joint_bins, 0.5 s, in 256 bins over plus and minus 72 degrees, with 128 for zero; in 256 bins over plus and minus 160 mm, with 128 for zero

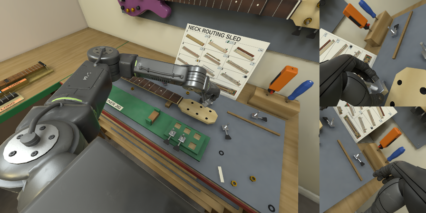R joints 102 81 -98 119 83 -56 18, 482 -304 182, 0 0 -100, 92 39 0, 81, tips 13 -10 103, 18 89 104, 3 90 105, -11 90 102, -24 88 86. L joints 81 41 -92 110 46 -55 47, 547 64 104, 15 2 -99, -82 55 -12, 20, tips 13 -22 104, 20 -55 105, 6 -55 105, -8 -35 48, -18 -35 43. Torso joints 776. Base. Head 33 52. Camera 117 40 539, 51 34 -79, 55 -84 0

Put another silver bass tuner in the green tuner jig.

128 128 128 128 128 128 128 255 128 128 128 128 128 128 128 128 128 128 128 128 128 128 128 133 150 113 148 162 164 56 17 128 128 128 128 128 128 128 128 128 128 128 128 128 128 128 128 128 128 128 128 128
